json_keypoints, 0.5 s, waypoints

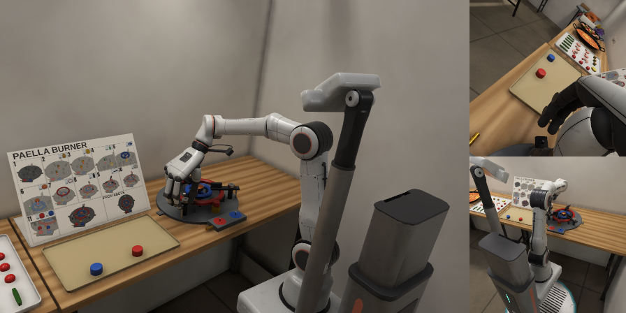R 503 225 87, 0 -1 -100, -19 98 -1, 37, tips 24 33 178, 34 92 178, 9 91 177, -14 58 89, -30 57 80. Base. Camera -480 796 760, 72 -57 -39, -58 -81 12
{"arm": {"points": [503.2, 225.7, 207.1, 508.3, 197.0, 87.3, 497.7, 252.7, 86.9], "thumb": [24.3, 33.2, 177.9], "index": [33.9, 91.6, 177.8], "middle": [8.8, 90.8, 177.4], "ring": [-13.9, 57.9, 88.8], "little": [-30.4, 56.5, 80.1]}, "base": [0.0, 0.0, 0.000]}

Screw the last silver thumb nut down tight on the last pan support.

{"arm": {"points": [531.6, 244.0, 207.6, 535.4, 224.1, 87.6, 527.7, 263.8, 87.5], "thumb": [19.0, 48.3, 174.6], "index": [33.6, 91.3, 178.2], "middle": [8.8, 90.9, 177.3], "ring": [-13.9, 57.9, 89.8], "little": [-30.1, 56.6, 80.5]}, "base": [0.1, 0.3, 0.001]}
